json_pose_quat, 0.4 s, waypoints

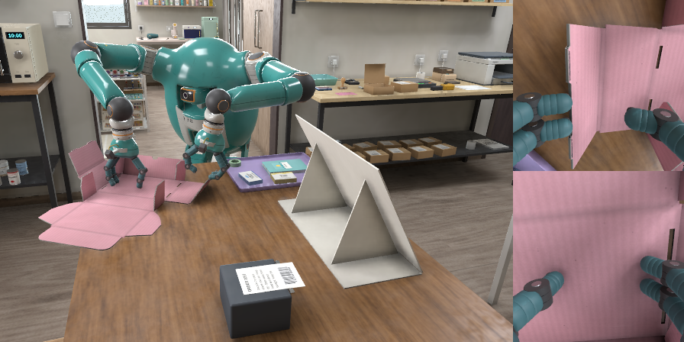R 578 -85 18, 1 -1 -100, -6 -100 1, 71, tips 0 -41 145, 12 46 146, -12 47 146. L 569 162 64, 1 -22 -97, -4 -97 22, 42, tips 0 30 130, 12 -29 129, -12 -29 129. Base. Camera 1648 544 545, -91 -18 -38, -20 98 2
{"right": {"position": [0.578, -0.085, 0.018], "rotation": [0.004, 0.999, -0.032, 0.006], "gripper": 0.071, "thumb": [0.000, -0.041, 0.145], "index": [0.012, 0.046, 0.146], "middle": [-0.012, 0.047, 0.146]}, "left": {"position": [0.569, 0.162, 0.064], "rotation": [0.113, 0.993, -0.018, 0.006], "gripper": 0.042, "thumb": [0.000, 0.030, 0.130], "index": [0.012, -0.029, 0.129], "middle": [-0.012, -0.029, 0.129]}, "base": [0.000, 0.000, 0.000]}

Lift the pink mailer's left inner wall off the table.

{"right": {"position": [0.576, -0.087, -0.001], "rotation": [-0.001, 1.000, -0.028, 0.000], "thumb": [0.000, -0.044, 0.146], "index": [0.012, 0.044, 0.147], "middle": [-0.012, 0.044, 0.146]}, "left": {"position": [0.570, 0.168, 0.073], "rotation": [0.124, 0.992, -0.023, 0.001], "gripper": 0.034, "thumb": [0.000, 0.031, 0.129], "index": [0.012, -0.020, 0.128], "middle": [-0.012, -0.020, 0.130]}, "base": [0.000, 0.000, -0.001]}
